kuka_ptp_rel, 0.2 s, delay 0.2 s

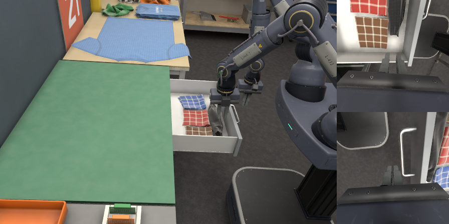R joints -5 49 -23 140 11 -11 -111, 264 -235 709, 0 0 -100, 100 0 0, 4. L joints -37 61 -9 92 -9 43 -50, 414 -47 772, -11 0 -99, -99 1 11, 16. Torso joints 475. Base. Camera 677 822 1443, -4 -79 -61, -100 -1 7

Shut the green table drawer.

R: PTP_REL {A1 2.25, A2 3.67, A3 1.03, A4 -1.91, A5 -0.55, A6 -2.25, A7 0.04}
R: GRIP(6.9)
L: PTP_REL {A1 0.02, A2 0.16, A3 -0.02, A4 0.05, A5 -0.02, A6 -0.22, A7 0.02}
SET_torso({t1 1.5})
